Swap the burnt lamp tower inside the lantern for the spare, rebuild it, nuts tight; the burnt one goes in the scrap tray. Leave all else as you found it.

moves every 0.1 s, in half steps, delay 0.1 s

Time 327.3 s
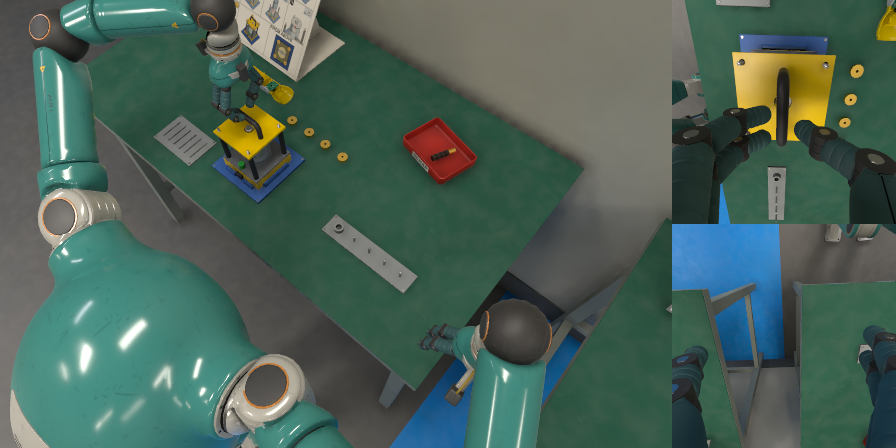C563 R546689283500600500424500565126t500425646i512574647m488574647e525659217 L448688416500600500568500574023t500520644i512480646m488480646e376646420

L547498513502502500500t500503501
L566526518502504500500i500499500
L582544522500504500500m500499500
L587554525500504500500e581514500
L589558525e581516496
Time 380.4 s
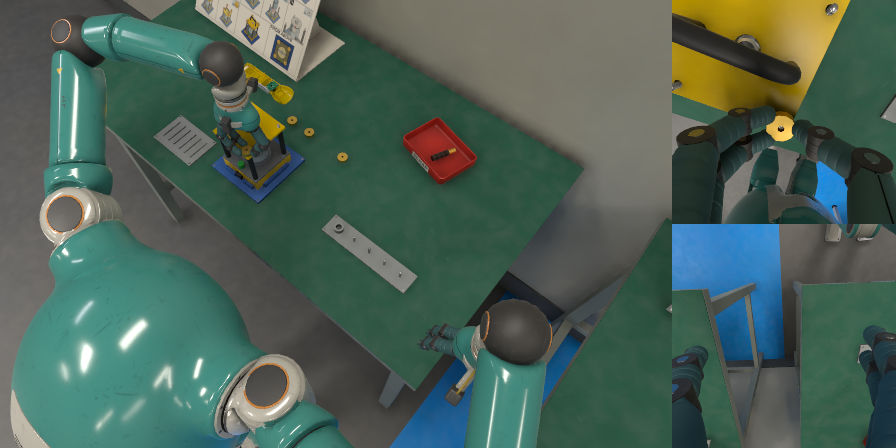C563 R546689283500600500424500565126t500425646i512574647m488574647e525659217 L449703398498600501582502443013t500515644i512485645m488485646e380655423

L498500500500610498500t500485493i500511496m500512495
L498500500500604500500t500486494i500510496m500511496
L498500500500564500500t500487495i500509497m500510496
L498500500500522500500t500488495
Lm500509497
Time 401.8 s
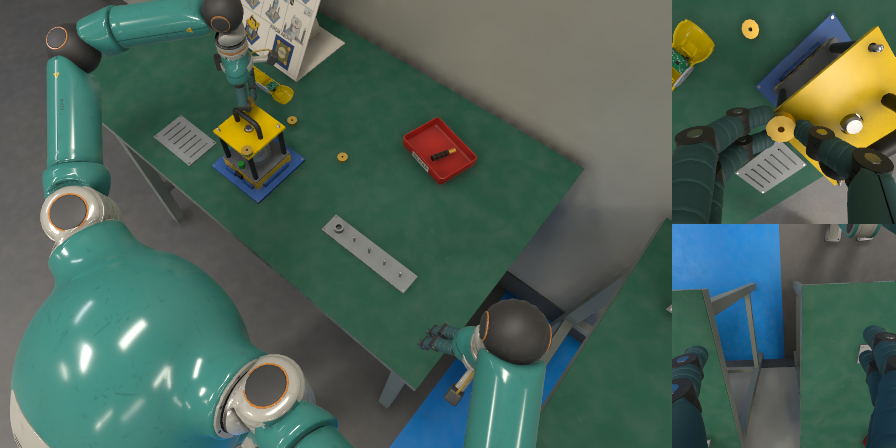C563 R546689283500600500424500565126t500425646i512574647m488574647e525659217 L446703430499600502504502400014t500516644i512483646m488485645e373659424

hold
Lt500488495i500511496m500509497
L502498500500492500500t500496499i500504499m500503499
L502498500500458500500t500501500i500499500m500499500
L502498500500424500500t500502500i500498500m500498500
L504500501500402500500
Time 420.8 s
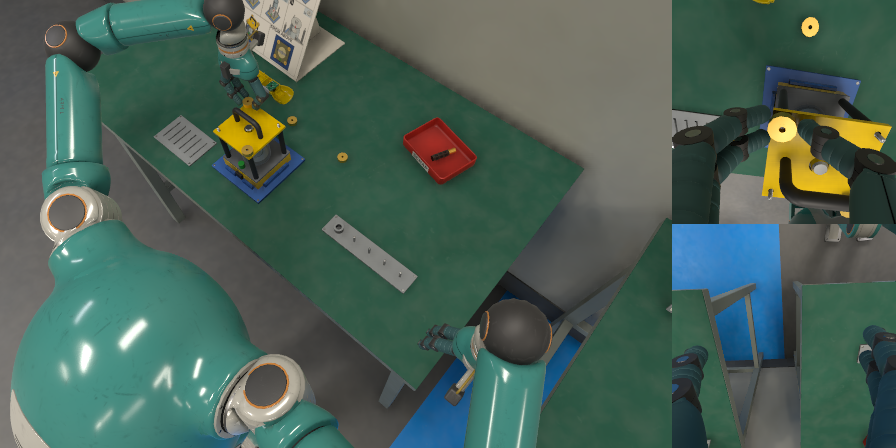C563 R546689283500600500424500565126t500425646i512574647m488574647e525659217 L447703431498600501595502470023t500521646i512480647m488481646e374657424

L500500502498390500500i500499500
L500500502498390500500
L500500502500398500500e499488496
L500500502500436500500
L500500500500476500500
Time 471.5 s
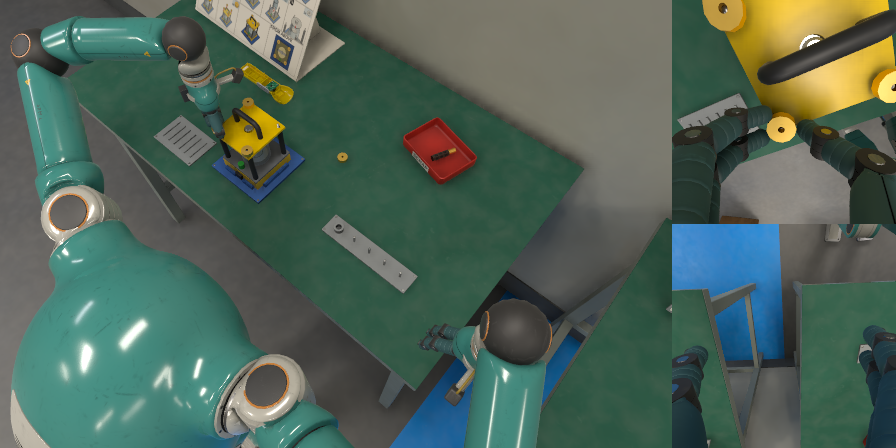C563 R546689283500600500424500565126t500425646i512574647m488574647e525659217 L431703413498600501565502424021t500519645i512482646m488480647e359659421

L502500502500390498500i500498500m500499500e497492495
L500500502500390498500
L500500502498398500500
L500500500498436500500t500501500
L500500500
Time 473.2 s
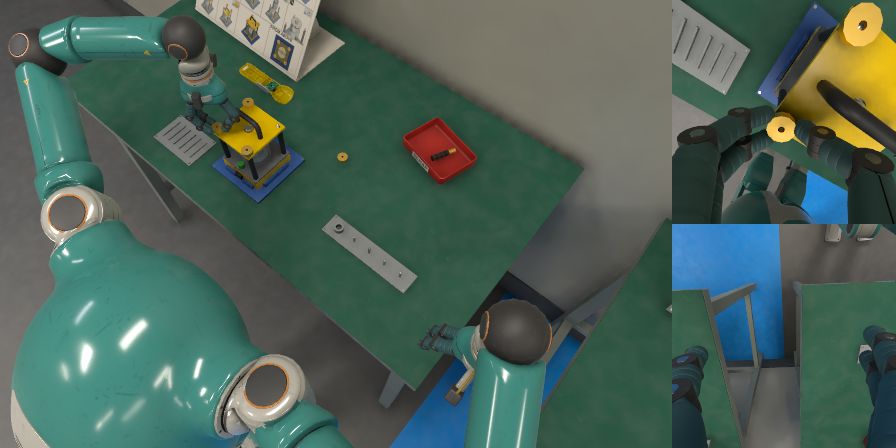C563 R546689283500600500424500565126t500425646i512574647m488574647e525659217 L431703414499600501594502466015t500516644i512484646m488484646e359658420

L498500498500610500500i500509497m500508497
L498498498500610500500t500489496i500510497m500509497e500500500
L498498500500610500500t500488495i500511496m500510497
L498500500500610500500t500487495
L498500500502610500500t500488495
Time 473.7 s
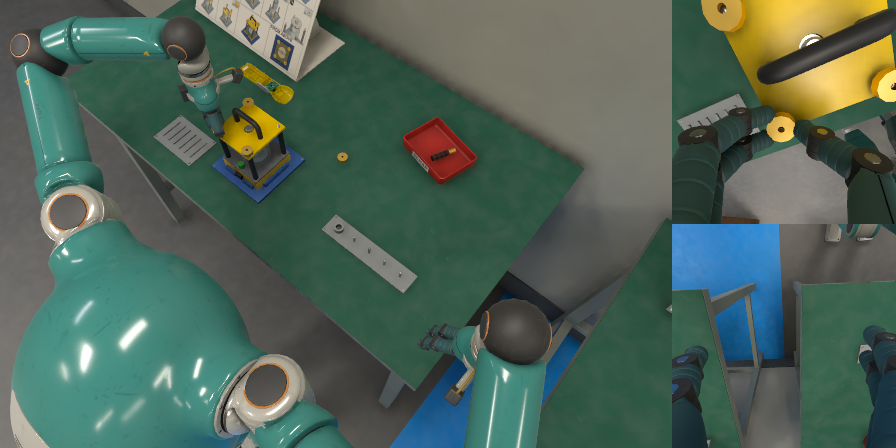C563 R546689283500600500424500565126t500425646i512574647m488574647e525659217 L431703413499600501519502402014t500516644i512485646m488485646e359659421

L498500500502602500500t500489496i500510497m500508497e498502500
L500500500500564500500t500490496i500509497
L500498500500522500500t500493498i500507498m500506498
Lt500495499i500505499m500504499
L500500500500500500500
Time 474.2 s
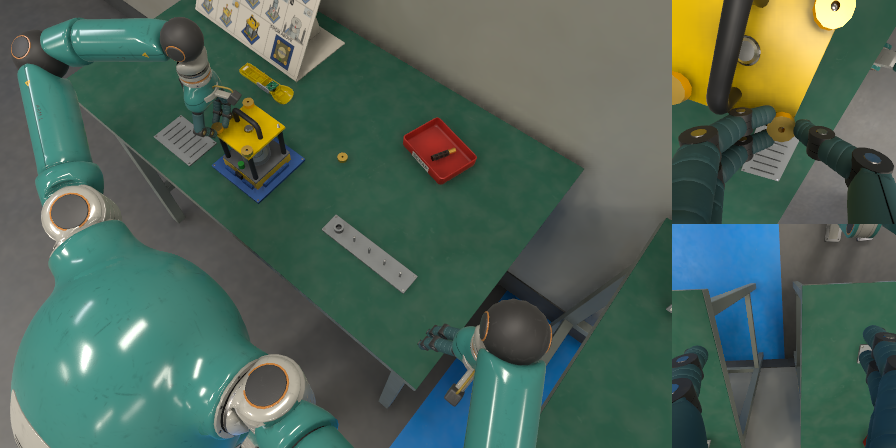C563 R546689283500600500424500565126t500425646i512574647m488574647e525659217 L431703413499600502460502408015t500517645i512484647m488485646e358660421

Lt500496498i500504498m500503499
Lt500497499i500503499m500502499
Lt500499500i500501500m500501500
L500500500500492500500t500501500i500499500m500499500
L500500500500460500500t500502500i500498500m500498500
L502500500500424500500t500503500i500497500m500497500
L502500500498402500500i500497500
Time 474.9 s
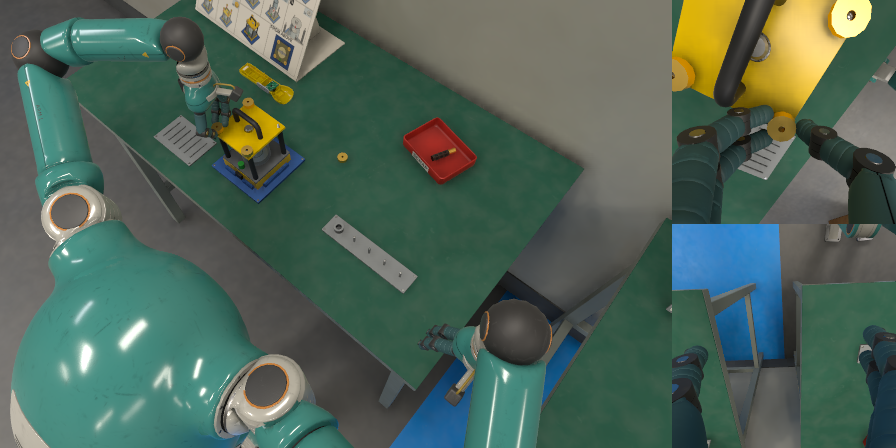C563 R546689283500600500424500565126t500425646i512574647m488574647e525659217 L431703413499600502498502400021t500520645i512482647m488482646e359660421

L502500500498392500500t500502500m500498500e503490496
L502500500500390500500t500501500
L502500500500390500500i500498500
L502500500500390500500i500499500
L500500502500390500500m500499500
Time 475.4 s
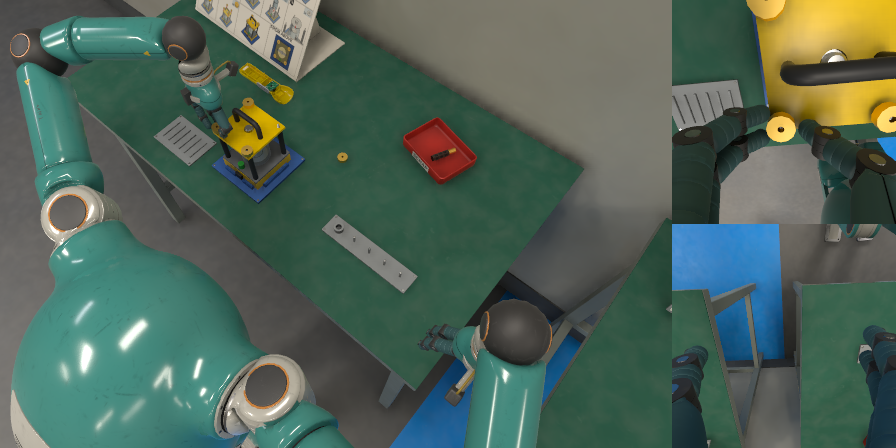C563 R546689283500600500424500565126t500425646i512574647m488574647e525659217 L432703413499600501580502439024t500521645i512480647m488480646e359658421

L500500502500392500500e495490495
L500500502500398500500
L502498500500436500500
L500500500500476500500
hold
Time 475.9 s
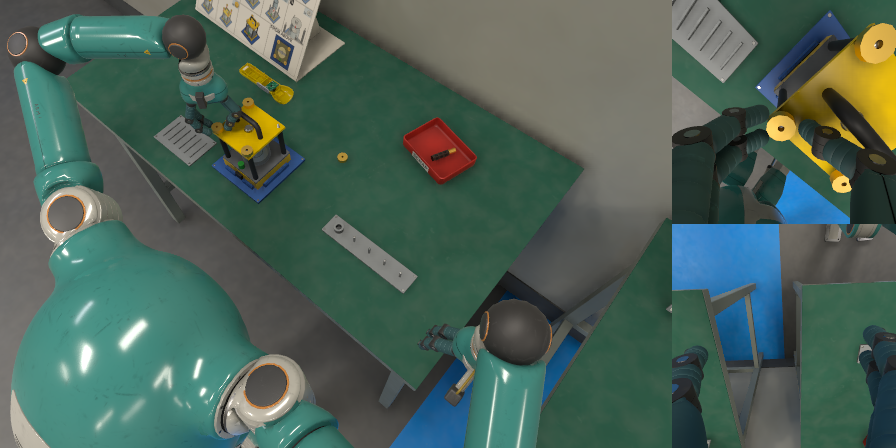C563 R546689283500600500424500565126t500425646i512574647m488574647e525659217 L432703414499600501600501505024t500521645i512479647m488480646e359657420

L500500500
Lt500496500i500505499m500504500
Lt500496499i500504499m500503499
L500502500500502500500t500487495i500511496m500510497
Lt500497499i500502499m500502499
L500500500500508500500t500489496i500509497m500509497
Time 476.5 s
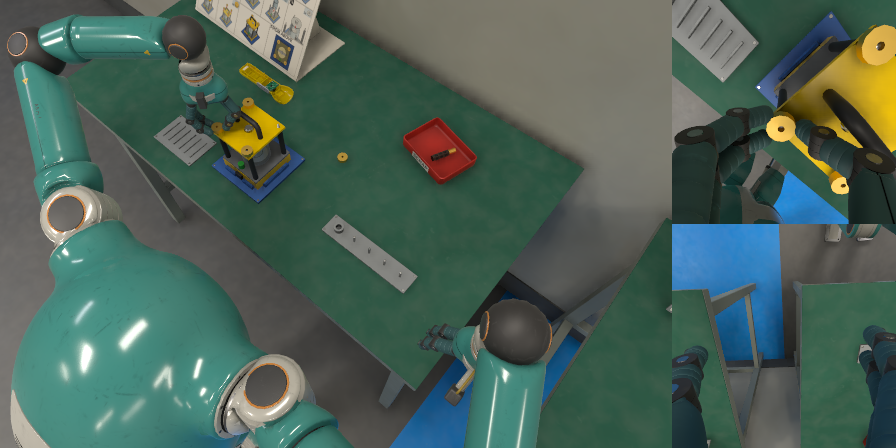C563 R546689283500600500424500565126t500425646i512574647m488574647e525659217 L432703414499600501600501503017t500517644i512483646m488483646e358657420

L500500500500540500500t500481491i500515494m500515494
L500500500500576500500t500476488i500520492m500519492
L500498498500598500500t500478489i500518493m500518493
L498498498500606500500t500479490i500517494m500517494e500500500
L498498500500610500500t500480491i500516494m500516494
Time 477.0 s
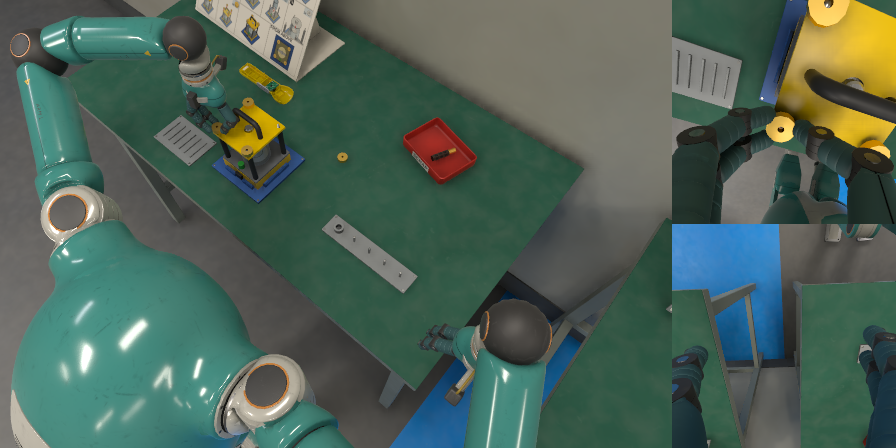C563 R546689283500600500424500565126t500425646i512574647m488574647e525659217 L431703413499600501580502439013t500515644i512485646m488484645e359658421

L498498500500612500500t500481491i500515494m500515494
L498500500500610500500t500482492i500514495m500513495
L498500500500610500500t500484493i500512495m500512495e498502500
L498500500500610500500t500485494m500511496
L498500500500602500500i500511496
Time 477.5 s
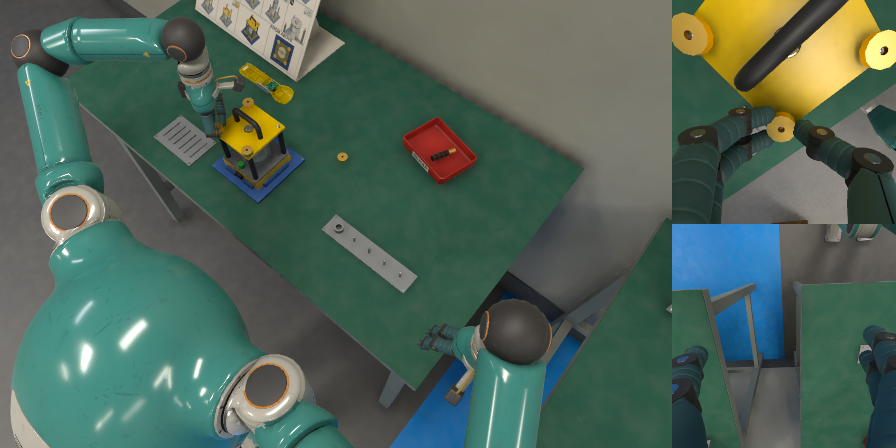C563 R546690283500600500424500565126t500425646i512574647m488574647e525659217 L431703413499600502488502401014t500516644i512485646m488484646e359659421

L500500500500564500500t500486494
L500500500500522500500i500510496m500510496
Lt500487495m500510497
Li500509497m500509497
Lt500490497i500507498m500507498
Lt500497499i500502499m500503499
L500500500500492500500t500501500i500499500m500499500
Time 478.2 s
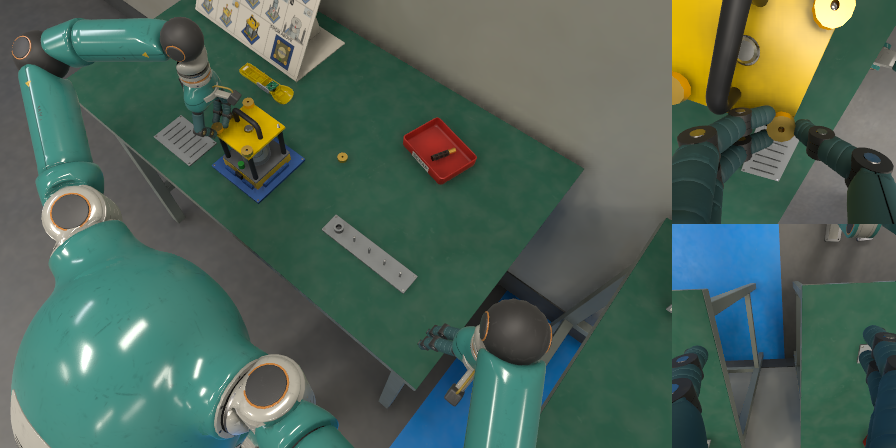C563 R546689283500600500424500565126t500425646i512574647m488574647e525659217 L431703413499600502460501408015t500517645i512485646m488484646e358660421

L502500500500460500500t500502500i500498500m500498500
L502500500500424500500i500498500
L502500500500402500500e498492498
L502500500500394500500
L502500500500390500500
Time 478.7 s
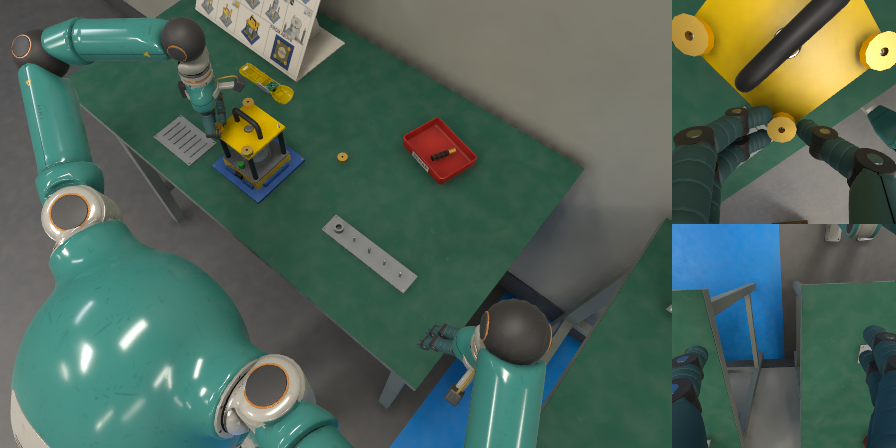C563 R546689283500600500424500565126t500425646i512574647m488574647e525659217 L431703413499600502539502408020t500519645i512482646m488481646e359659421

L502500500500390500500t500500499
L502500502500390498500e497490495
L500500502500390498500i500499500
L500498500498390500500
L502500500498398500500
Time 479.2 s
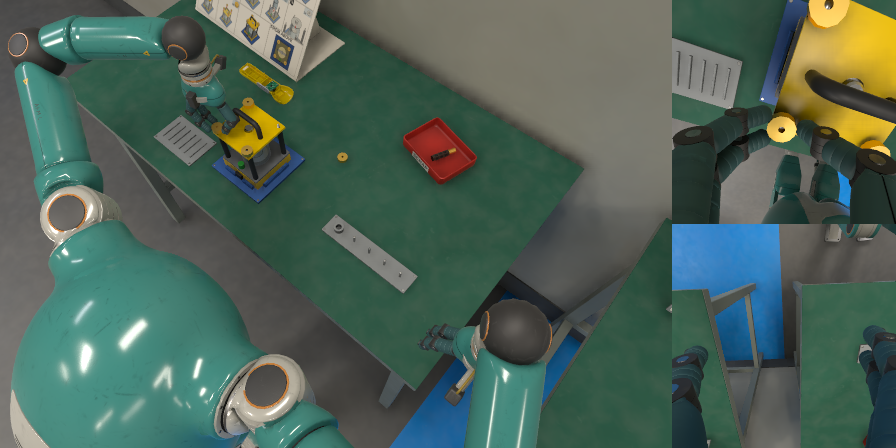C563 R546689283500600500424500565126t500425646i512574647m488574647e525659217 L431703414499600501597501476020t500519644i512482646m488481646e358658420

L502500502500436500500t500501501i500499500m500499500
L500500502500478500500
L498500500500496500500
hold
Lt500501500
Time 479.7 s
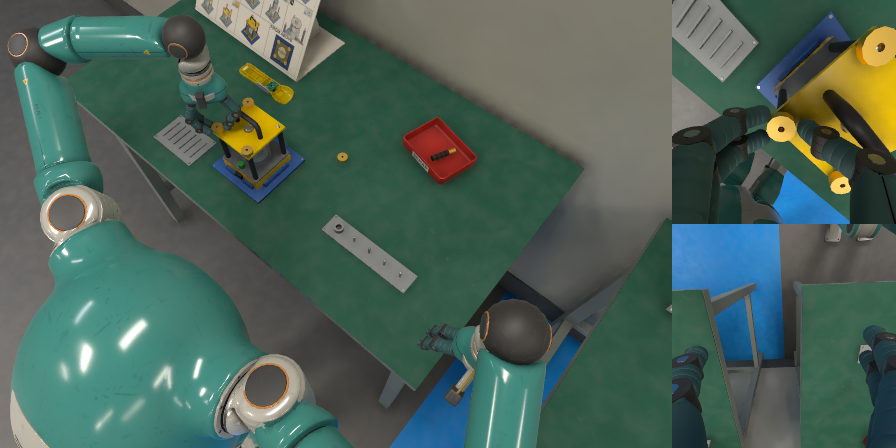C563 R546689283500600500424500565126t500425646i512574647m488574647e525659217 L431703414499600501600501505020t500519645i512482646m488482646e358658420

Lt500497500i500503500m500503500
Lt500494498i500505499m500505499
L502500500t500498500i500502500m500502500
L502500500500502500500t500493497i500506498m500505498
L500500500500508500500t500483493i500514495m500513495
L500500498500540500500t500475488i500520492m500519492
L500498498500576500500t500478489e500500500
L500498498500598500500t500479490m500517494
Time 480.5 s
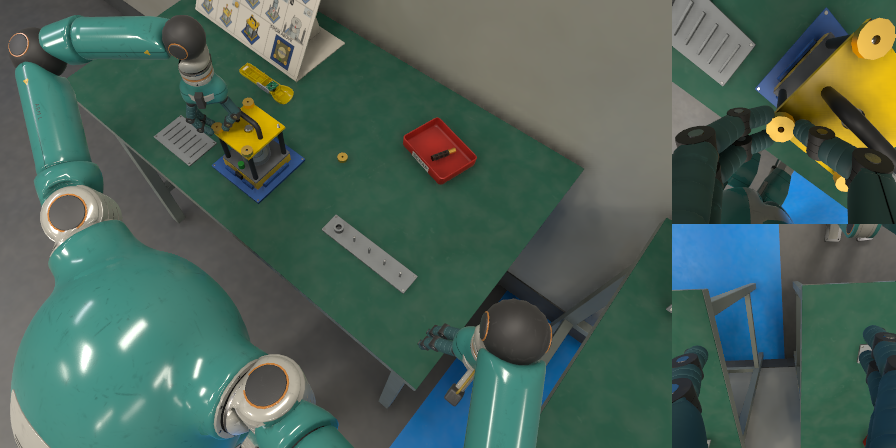C563 R546689283500600500424500565126t500425646i512574647m488574647e525659217 L432703414499600501599501483013t500515644i512484646m488485645e359658420

L498498498502606500500t500481491i500516494m500515494
L498498500502610500500t500483493i500514495m500514495e498500500
L498498500500610500500t500485493i500513495m500512495
L498498500500608500500t500486494i500511496m500511496
L498500500500610500500t500487494i500510496m500510496
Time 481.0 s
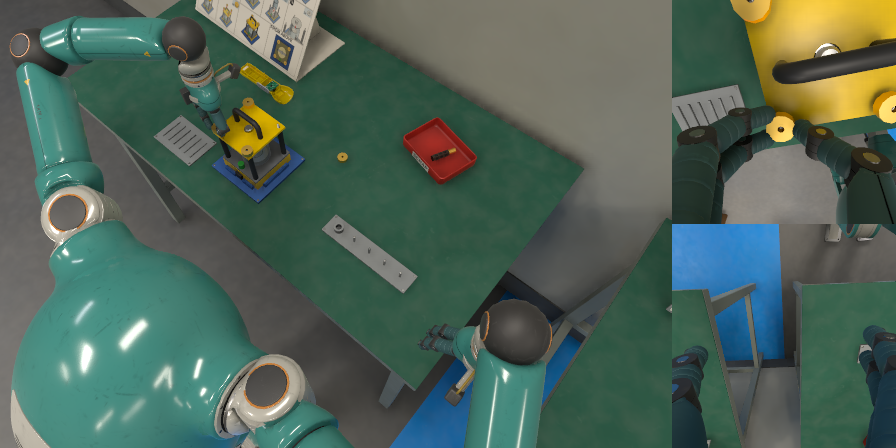C563 R546689283500600500424500565126t500425646i512574647m488574647e525659217 L431703413499600502529502404013t500515644i512485646m488485646e359659421

L498500500500610500500t500488495i500509497m500509497e498502500
L498500502500602500500t500489496m500508497
L500498502500564500500
L500500500500524500500t500489496i500508497
L500500500t500490496m500507498
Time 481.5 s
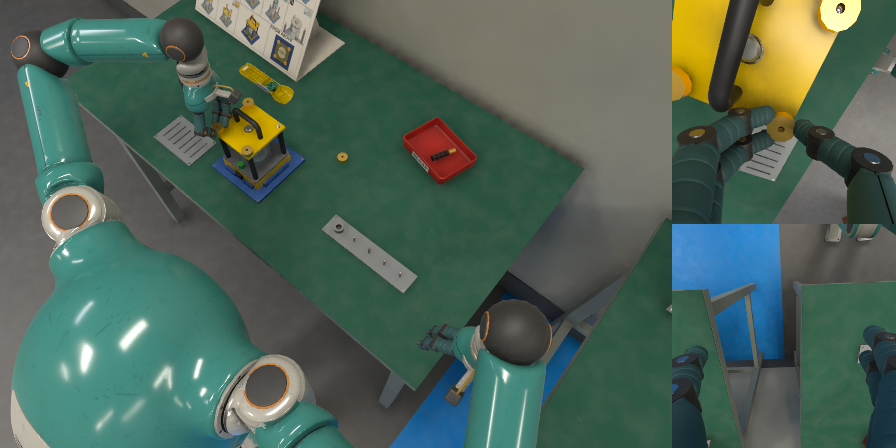C563 R546689283500600500424500565126t500425646i512574647m488574647e525659217 L431703413499600502460501408014t500516645i512485646m488485646e358660421

Li500507497
Lt500493497i500505498m500505498
Lt500498499i500502499m500502499
L500500500500492500500t500501500i500499500m500499500
L502500500500458500500t500502500i500498500m500498500
L502500500500424500500t500502500i500498500m500497500
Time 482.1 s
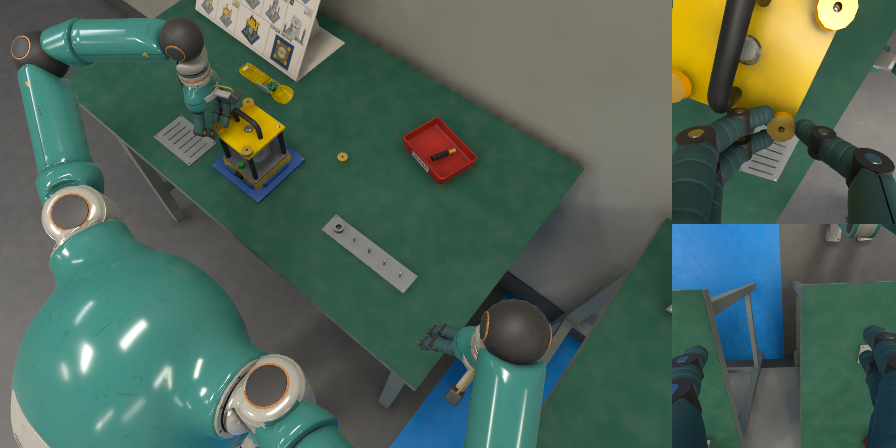C563 R546689283500600500424500565126t500425646i512574647m488574647e525659217 L431703413499600502473501404018t500518645i512483646m488483646e359660421

L502500500500402500500i500498500
L502500500500394500500e503488496
L502500500500390500500
L502500500500390500500t500501500
L500500502498390500500t500502500i500499500m500499500
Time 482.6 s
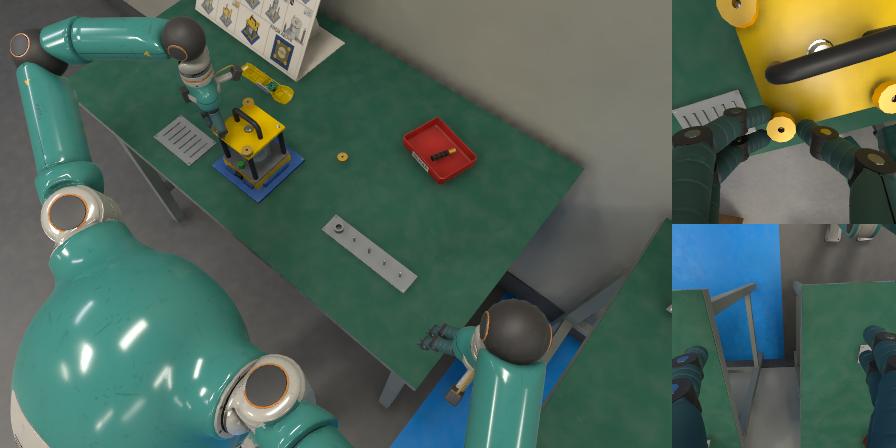C563 R546689283500600500424500565126t500425646i512574647m488574647e525659217 L432703413499600502565502424021t500519645i512481646m488481646e359658421

L500500502498390500500
L500500502500390500500e495490495
L502500500500398500500
L502498500500436500500i500499500
L500500500500478500500
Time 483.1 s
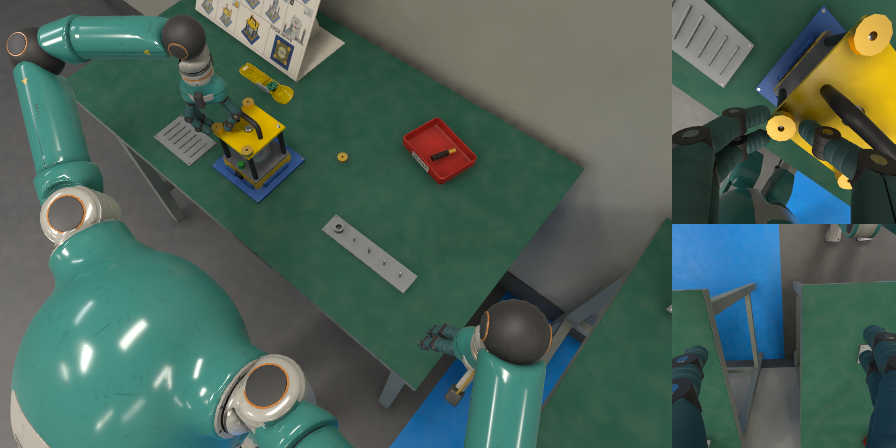C563 R546689283500600500424500565126t500425646i512574647m488574647e525659217 L432703414499600501600501503023t500521645i512480646m488480646e358657420

hold
Lm500499501
Lt500497501i500504501m500503501
Li500504500
L500500502t500501500i500501500m500501500
Lt500492497i500506498m500507498
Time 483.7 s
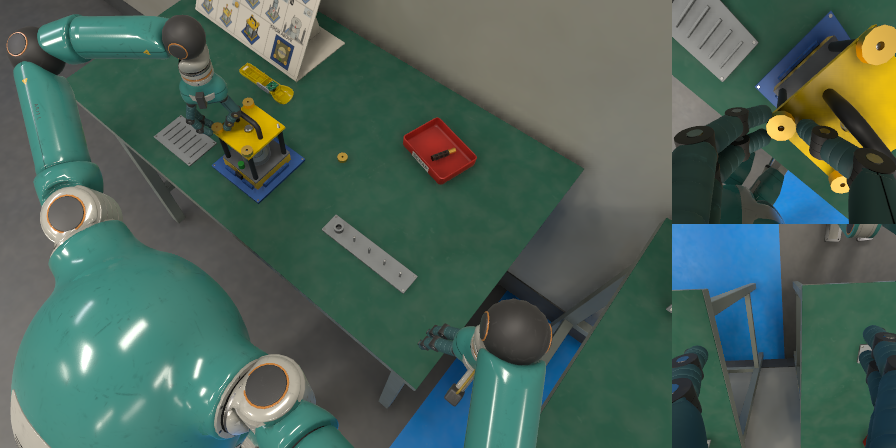C563 R546689283500600500424500565126t500425646i512574647m488574647e525659217 L431703414499600501600501504020t500519646i512482647m488482647e358657420

L500500500500508500500t500489496i500508497m500509497
L500500500500542500500t500484494i500512496m500513495
L500500498500576500500t500487495i500510497
L500500498500598500500t500488496i500509497m500511496
L498500498502606500500t500490496i500508497m500510497e500500500
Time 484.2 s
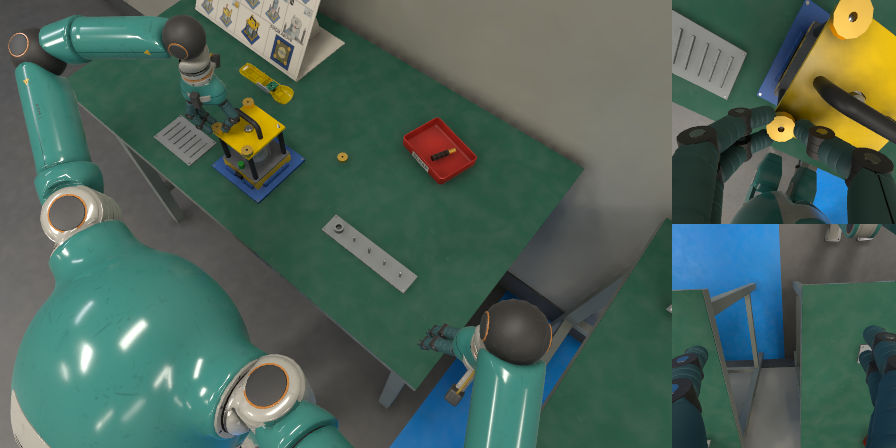C563 R546689283500600500424500565126t500425646i512574647m488574647e525659217 L431703414499600501585501447015t500516645i512485646m488484646e359658421

L498500498502608500500
L498500500500610500500t500489496
L498500500500612500500
L498500500500610500500
L498500500500610500500e498502500
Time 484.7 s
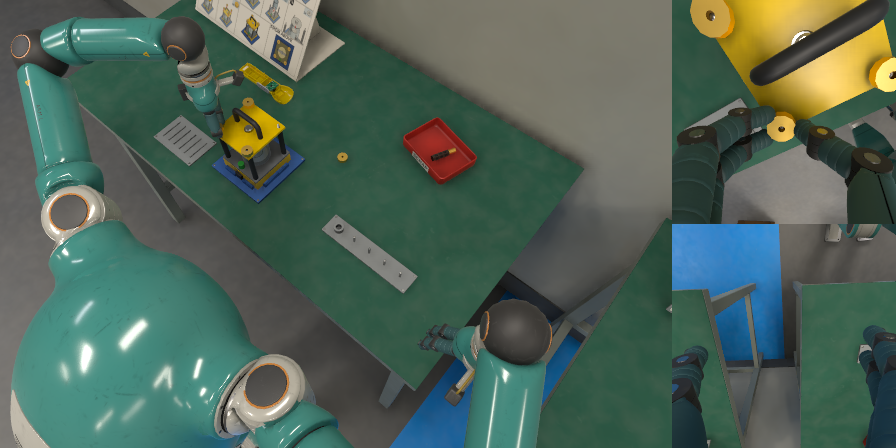C563 R546689283500600500424500565126t500425646i512574647m488574647e525659217 L431703413499600502498502400015t500516645i512485646m488484646e359660421

L498500500500602500500t500491496i500507498m500509497
L498500500500564500500t500491497i500506498m500508497
Lt500493498i500505499m500507498
L500500500500504500500t500495498i500504499m500505498
hold
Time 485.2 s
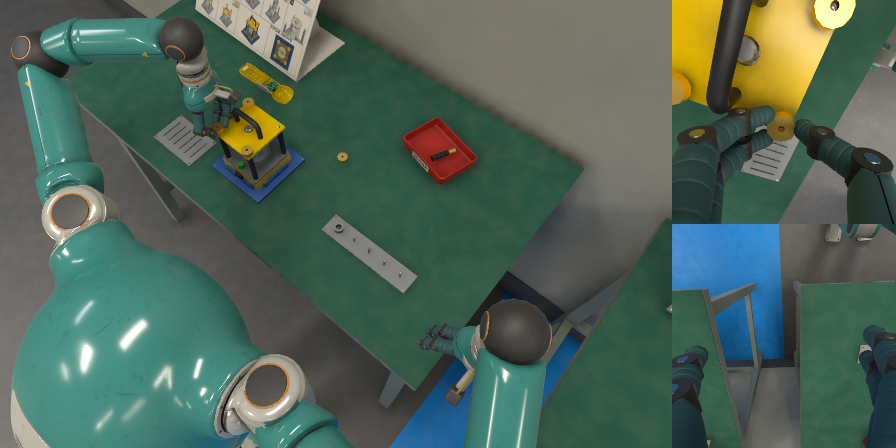C563 R546689283500600500424500565126t500425646i512574647m488574647e525659217 L431703413499600502460501408015t500517645i512484646m488483647e358660421

Lt500495498i500503499
Lt500497499i500502499m500504499
Lt500499500i500501500m500501500
L500500500500492500500t500501500i500499500m500499500
L500500500500458500500t500502500i500498500m500498500
L502500500500422500500t500503500i500497500m500497500
L502500500500402500500e498492498
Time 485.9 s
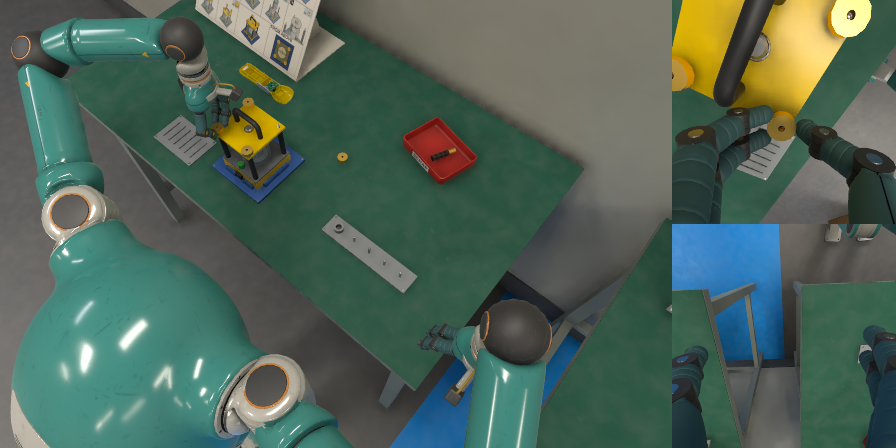C563 R546689283500600500424500565126t500425646i512574647m488574647e525659217 L431703413499600502490502401020t500519645i512482646m488481647e359660421

L502500500500394500500t500501500
L502500500500390500500i500499500
L502500500500390500500t500501500i500499500
L502500502500390500500e498494498
L502500502500390500500i500499500
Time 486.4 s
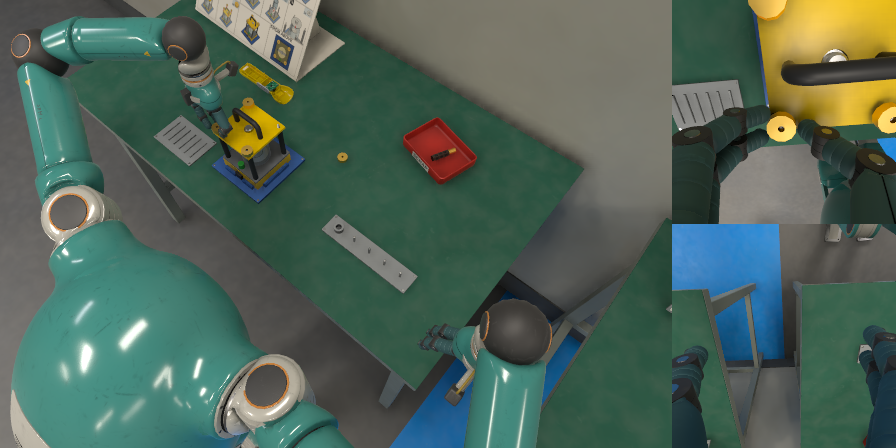C563 R546690283500600500424500565126t500425646i512574647m488574647e525659217 L431703414499600501579502439024t500521645i512480647m488479647e359658421

L500500502500390500500
L500500502498398500500e497492495
L500500502498436500500
L500498500500478500500
hold
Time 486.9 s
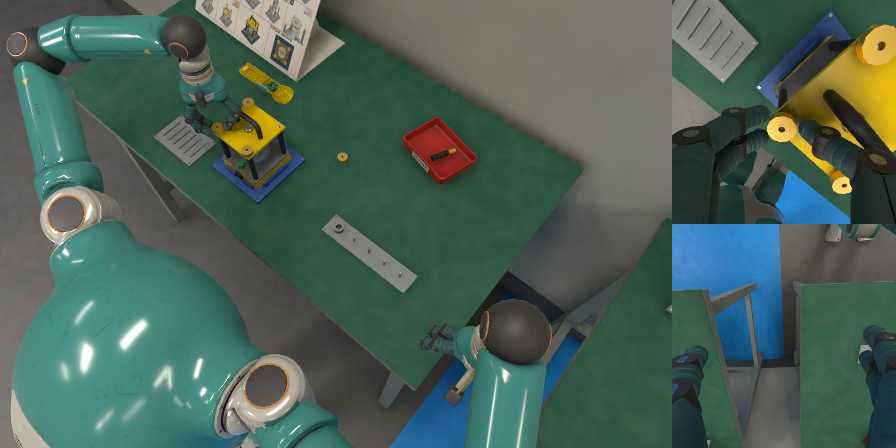C563 R546689283500600500424500565126t500425646i512574647m488574647e525659217 L431703414499600500600501505024t500521645i512480647m488479647e358657420

hold
Lt500496500i500504500m500505500
Lt500497499i500503499m500504499
Lt500487495i500510496m500511496
L502500498500508500500t500497499i500502499m500503499
L500500498500542500500t500489496i500509497m500509497
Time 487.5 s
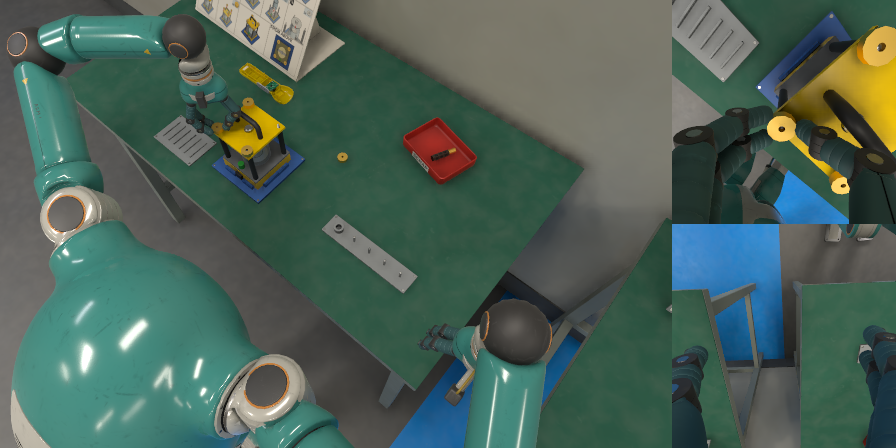C563 R546689283500600500424500565126t500425646i512574647m488574647e525659217 L432703414499600501600501498016t500517644i512483646m488484646e359657420

L500500498500576500500t500480492i500516495m500516494
L500500498500598500500t500475487i500521491m500521491
L498500500500606500500t500477489i500518493m500519492
L498500500500608498500t500481491i500517494m500517493e498502500
L498500500500610498500t500483492i500514495m500514494
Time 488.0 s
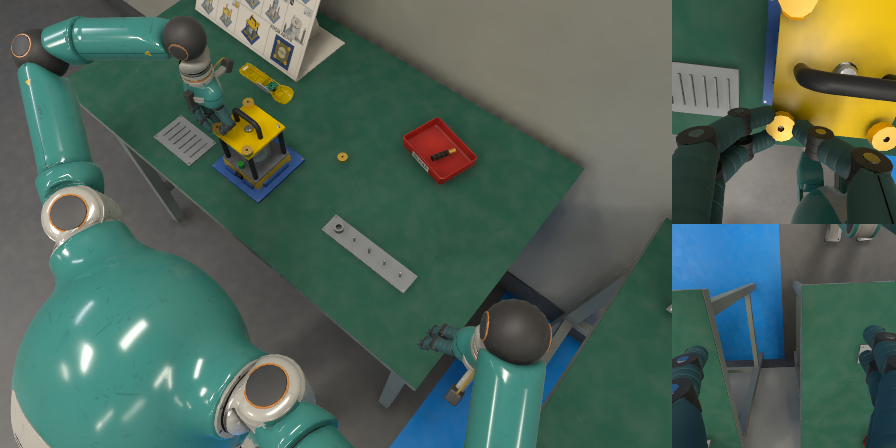C563 R546689283500600500424500565126t500425646i512574647m488574647e525659217 L431703413499600501565502424012t500515644i512485645m488486646e359659421

L498500500502610500500t500485494i500512496m500513496
L498500500502610500500t500487494i500511496m500511496e500502500
L498500500500610500500t500488495i500510496m500510496
L498500500500602500500t500490496i500509497m500509497
L500500500500564500500t500491496i500508497m500508497
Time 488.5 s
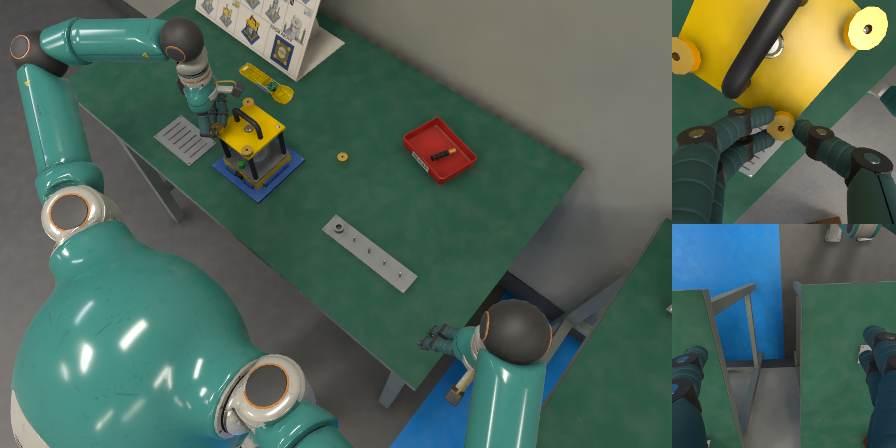C563 R546689283500600500424500565126t500425646i512574647m488574647e525659217 L431703413499600502470502405013t500516644i512485646m488485646e358660421

L500500500500524500500t500491497
Lt500491497i500507498m500507498
hold
Lt500493497i500505498m500505498
Lt500498499i500502499m500502499
L502500500500492500500t500501500i500499500m500499500
L502500500500460500500t500502500i500498500m500498500
